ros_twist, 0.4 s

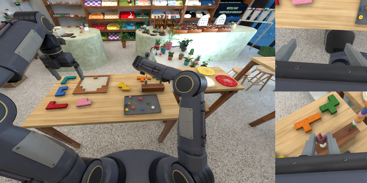R 698 -81 231, 64 -30 -70, -42 -91 0, 24. L 433 342 377, 0 0 -100, 0 -100 0, 110. Camera 53 0 669, 69 -1 -73, -1 -100 0

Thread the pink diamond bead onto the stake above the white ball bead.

right_twist: {linear: {x: 0.001, y: -0.002, z: -0.129}, angular: {x: 0.00, y: 0.01, z: 0.00}}
right_gripper: {position: 0.018}
left_twist: {linear: {x: 0.000, y: 0.000, z: 0.000}, angular: {x: 0.00, y: 0.00, z: 0.00}}
left_gripper: {position: 0.110}
